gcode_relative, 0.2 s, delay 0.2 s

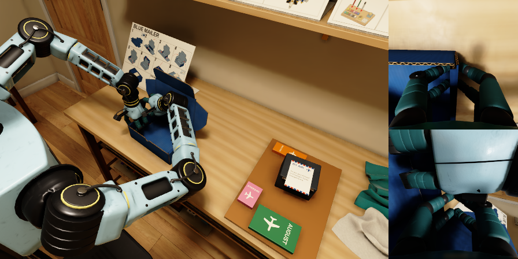R 543 114 103, 9 81 -57, 5 57 82, 0, tips 18 -4 131, 19 8 131, -19 8 131, -19 -5 131. L 470 116 31, 0 0 -100, 2 100 0, 7, tips 19 12 130, 19 -11 129, -19 -11 129, -19 12 129. Base. Camera 67 -497 743, 55 42 -72, 62 -79 2

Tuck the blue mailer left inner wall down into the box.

T1 G91 G1 X0.2 Y-0.1 Z-8.7 A0.0 B0.0 C0.0 S0.4
T2 G91 G1 X0.0 Y-0.1 Z-2.0 A0.0 B0.0 C0.0 S4.5
